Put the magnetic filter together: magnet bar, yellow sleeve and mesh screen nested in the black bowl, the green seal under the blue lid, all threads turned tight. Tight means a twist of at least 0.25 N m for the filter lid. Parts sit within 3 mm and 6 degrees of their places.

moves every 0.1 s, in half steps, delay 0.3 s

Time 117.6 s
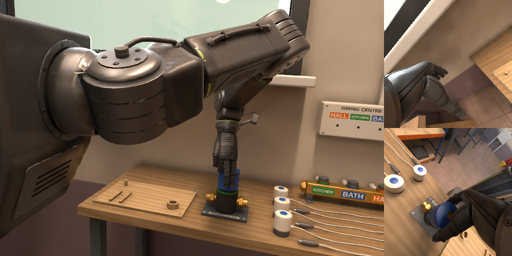C512 R528569438503596527491528404074t513496604i520582606m505583605r491534555l482533550e536486384 L406531467500600500485500401081t513510603i518411604m503410605r489410602l476412586e334480410

R499500498500508500500t500504500i500497500m500495500
R499500498500510500500t500504500i500497500m500495500
R499500498500514500500t500505500m500495500
R499498498500520500500i500497500m500499500
R497498499500536500500t500504500m500501500e510516493
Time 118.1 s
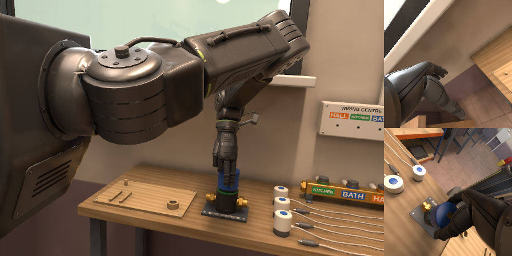C512 R528569437504596527488527405064t513501605i520578606m505577605r491534555l482533550e536486384 L406531467500600500485500401081t513510603i518411604m503410605r489410602l476412586e334480410

R497498499500556500500t500504500i500497500
R496500500502588499500i499500500m500497500
R496500500502618499500t501510500i499496500m500493500r500500498l501500498
R496500500502638499500t502517499i499493500m500490499e533528467
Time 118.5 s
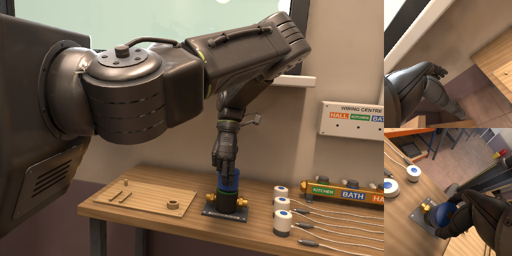C512 R528569438509596526472527408059t512505605i521576606m506577605r491534555l482533550e537488383 L406531467500600500485500401081t513510603i518411604m503410605r489410602l476412586e334480410

R496500502501648502500t502518498i499491500r500500497e543540454
R496500502501652502500t501519498i499491500m499490499l501500498e549546443
R497498503501654502500i499491500r500500498e548546436
R497498503500654500500r500500498l500500498e543538434
